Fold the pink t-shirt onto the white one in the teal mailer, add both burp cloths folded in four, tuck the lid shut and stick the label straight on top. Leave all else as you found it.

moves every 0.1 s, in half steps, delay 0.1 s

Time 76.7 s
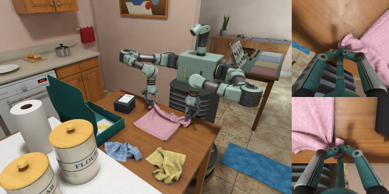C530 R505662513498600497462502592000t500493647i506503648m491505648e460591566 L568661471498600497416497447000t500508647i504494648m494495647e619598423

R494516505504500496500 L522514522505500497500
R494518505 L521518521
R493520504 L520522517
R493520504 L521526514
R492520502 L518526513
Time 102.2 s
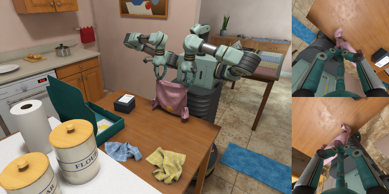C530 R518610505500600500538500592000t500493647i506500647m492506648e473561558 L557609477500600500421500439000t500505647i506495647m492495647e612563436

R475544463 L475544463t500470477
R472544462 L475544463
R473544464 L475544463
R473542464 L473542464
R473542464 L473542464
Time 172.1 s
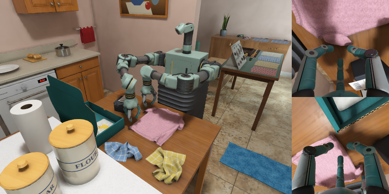C530 R474661468500600500514500599040t500472646i524514646m475514647e460591537 L499660509500600500456500410040t500528646i524486646m476486646e552599463

R504502500 L502502499
R504506500 L502506499
R504514500 L502514499
R504520500 L502520499
R503524501 L501526502
R503524501 L501526502
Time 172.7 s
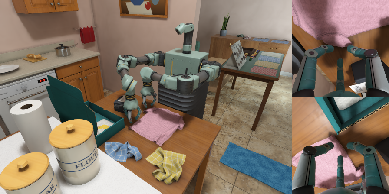C530 R474664468500600500514500599040t500472646i524514646m475514647e460592536 L499663509500600500456500410040t500528646i524486646m476486646e552601463

R503524501 L501528502
R504524500 L500528500
R504524500 L500528500
R504524500 L500526500
R503522501 L501522502
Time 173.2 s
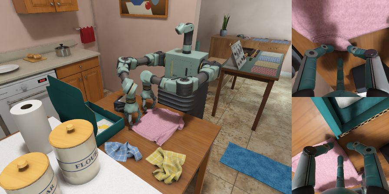C530 R475669468500600500513500599040t500472646i524514646m475514647e460596535 L499669509500600500456500410040t500528646i524486646m476486646e551605463

R503516501 L501516502
R503508501
L503502501
L503500501
hold
hold
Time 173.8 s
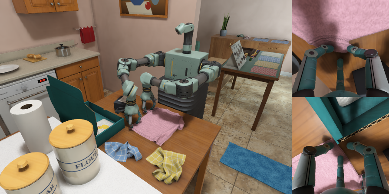C530 R475672468500600500514500599040t500472646i524514646m475514647e460598535 L499672509500600500456500410040t500528646i524486646m476486646e551607463

Rt500505500i496498500m504497500 Lt500496500i497502500m503502500
hold
Rt500505500i496498500m504497500 Lt500496500i496502500m503502500
Rt500505500i496498500m504497500 Lt500496500i496502500m504502500
Rt500505500i496498500m504498500 Lt500496500i496502500
Rt500505500i496498500m505498500 Lt500496500i496503500m504502500
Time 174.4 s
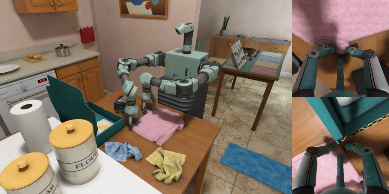C530 R475672468500600500514500599030t500478646i520512646m480512647e460598535 L499672509500600500456500410031t500523646i520488646m479488646e551608463

Rt500505500i496497500m505497500 Lt500496500i496503500m504502500
Rt500505500i496497500m505497500 Lt500496500i496503500m504502500
Rt500505500i496497500m505497500 Lt500495500i496502500m504502500
Rt500505500i496498500m505497499 Lt500495500i496502500m504502500
Rt500505500i496498500m505497499 Lt500495500i496502500m504503500
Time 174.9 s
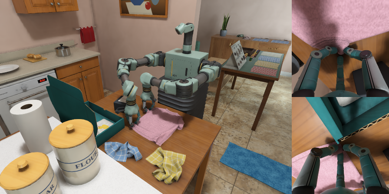C530 R475672468500600500514500599015t500486647i514508647m486509647e460598535 L499672509500600500456500410019t500517647i515491647m485491646e551608463

Rt500505500i496498500m505497499 Lt500495500i496503500m504503500
Rt500505500i496497500m505497500 Lt500495500i496503500m504503500
Rt500505500i495497500m505497500 Lt500495500i496503500m504502500
Rt500506499i495497499m505496499 Lt500494500i495503500m504502500
Rt500507499i494497499m502498498 Lt500494500i495503500m504503500
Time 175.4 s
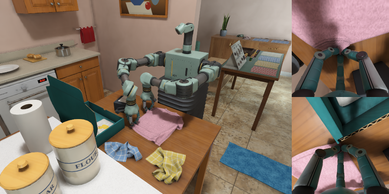C530 R475672468500600500514500599005t500491648i510505647m490507648e460598535 L499672509500600500456500410006t500511647i510495647m490494647e551607463

Rt500504499i494496499m502498498 Lt500493499i494503499m505503500
Rt500502498i494496499 Lt500498498i493504498m506504499
Ri493496499 Li496502498m507504499
Rt500514492i485491489m516489490 Li497502498m508505498
Rt500525485i473485476m529483478 Lt500489495i488507493m511506493
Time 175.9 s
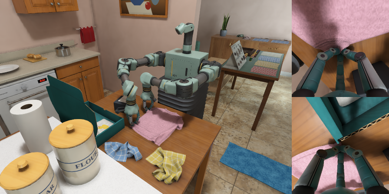C530 R475672468500600500514500599002t500493647i506503649m489507648e460598535 L499672509500600500456500410002t500510648i508496649m493496649e551607463

Rt500533477i464480462m538478465 Lt500478488i474514481m524514480
Lt500469480i463520467m534520466
Ri464479463m536477466 Lt500467477i462522462m536521462
Lm535521463
Lm535521464
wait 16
R504494503 L504494498500498500500
R505488502 L504486498
R507478501 L506474495498496501500
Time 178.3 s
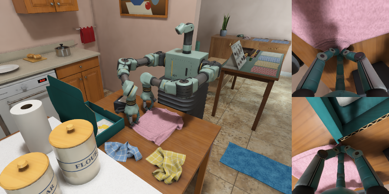C530 R475672468500600500514500599000t500496647i505503648m490508647e460598535 L499672509500600500456500410000t500507647i507495648m496497647e551607463

R509472500 L508466494498496501500
R512468501 L511462490501494502500
R513468500 L513460489
R514470497 L515462486500494500500
R516472496 L517464485500494500500
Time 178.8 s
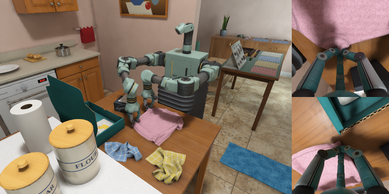C530 R476668468500600500514500599000t500496647i505503648m490508647e460595535 L500666507500600500459500409000t500507647i507495648m496497647e553604461

R517474494 L521468483500492500500
R521478492 L522470482500492500500
R521482489 L526472480500492500500
R523484488 L529474479500492500500
R521484487 L529478479500492500500
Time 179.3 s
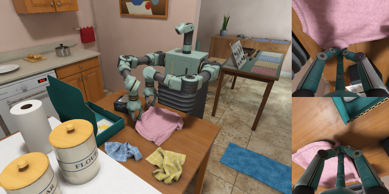C530 R479663466500600500513500599000t500496647i505503648m490508647e462592534 L503660503500600500464500407000t500507647i507495648m496497647e557599458

R522486487 L531480478500492500500
R522488487 L531482478500492500500
R522490487 L533484477499492498500
R522490487 L533488477499492498500
R524494486 L533492477500490500500
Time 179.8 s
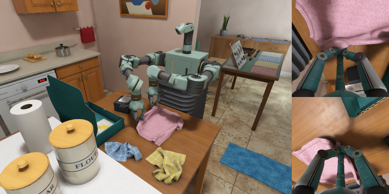C530 R483661463500600500514500599000t500496647i505503648m490508647e466591531 L509656498499600500469500405000t500507647i507495648m496497647e563597454

R524496486 L534496479500490500500
R522500487 L533500477500490500500
R522502487 L534506479500492500500
R522504487 L531508478500492500500
R522506487 L532512479500492500500
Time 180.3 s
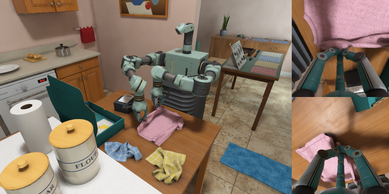C530 R488661460500600500514500599000t500496647i505503648m490508647e469591527 L516656493500600500476500403000t500507647i507495648m496497647e570597449

R521508487 L532512479500490500500
R521510487 L532516479500490500500
R519512488 L529518481500490500500
R519514488 L527520482
R517518489 L525524483499494498500i463523463
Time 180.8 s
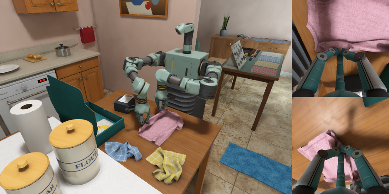C530 R492663456500600500514500599000t500496647i505503648m490508647e473593524 L522659489499600500482500402000t500507647i507494648m496497647e577600446

R515520490 L523526484
R513520491 L521528487500496500500
R510516493 L515526490500496500500
R507514496 L511520495
L508512498
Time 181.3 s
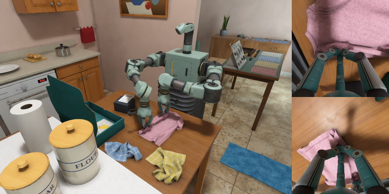C530 R495667454500600500514500599000t500496647i505503648m490508647e476596521 L527665485500600500486500401000t500507647i506494648m496497647e583604443

hold
hold
L501498502
hold
hold
hold
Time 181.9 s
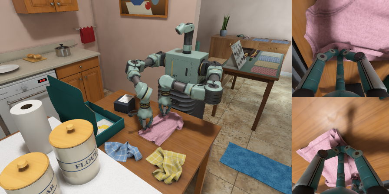C530 R495668453500600500514500599000t500496647i505503648m490508647e477597521 L527666485500600500486500401000t500507647i505493648m496497647e584605443

L499498503
L497498504
hold
R500498504
hold
